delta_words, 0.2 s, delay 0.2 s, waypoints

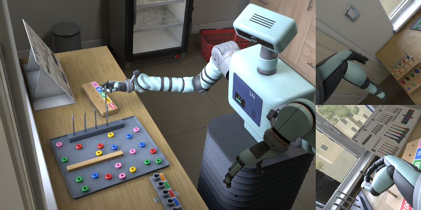R -181 1008 1368, -49 -11 -87, -87 13 47, 0, tips 15 32 89, 16 44 91, 6 38 53. L 259 711 632, 0 100 0, 92 0 39, 81, tips 13 10 103, 18 -89 104, 3 -90 105. Base. Camera 1137, 4 62 79, 100 -6 0

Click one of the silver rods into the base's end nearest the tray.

R down 10 near 1 tipaway 0 open 1t504519487i504481485m500500500 L tipaway 0 B500501500
